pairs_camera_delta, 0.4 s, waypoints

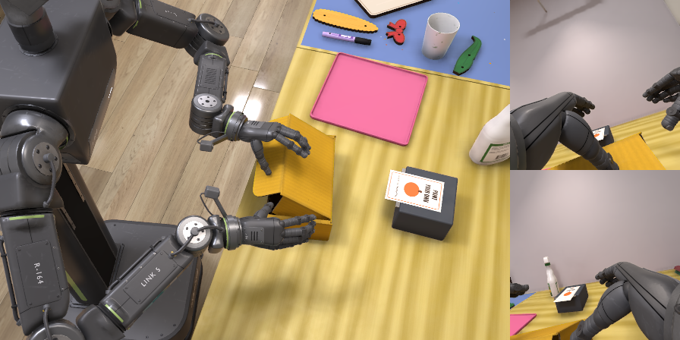R 69 85 1038, 61 -29 74, 79 24 -56, 81, tips 13 -11 103, 17 89 104, 3 89 105, -10 90 102, -24 88 86. L 64 -16 1103, 59 77 23, -73 39 56, 81, tips 12 11 102, 18 -89 104, 3 -89 105, -10 -90 102, -23 -87 86. Base. Camera 1091, 0 -57 -82

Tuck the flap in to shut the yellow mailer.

R: position x=+30 y=-12 z=+22 rotation rx=+4.6 ry=-13.9 rz=+13.4 thumb thumb_x=+0 thumb_y=+1 thumb_z=+0 index index_x=+0 index_y=-1 index_z=+1 middle middle_x=+0 middle_y=-1 middle_z=+0 ring ring_x=+0 ring_y=+0 ring_z=+0 little little_x=+0 little_y=+0 little_z=+1 | L: position x=+0 y=+0 z=+0 rotation rx=+0.0 ry=+0.2 rz=+0.0 thumb thumb_x=-3 thumb_y=-3 thumb_z=+0 index index_x=+0 index_y=+0 index_z=+1 middle middle_x=+0 middle_y=+0 middle_z=+0 little little_x=+0 little_y=-1 little_z=-1 | base forward=+0 left=+0 turn_left=+0.0
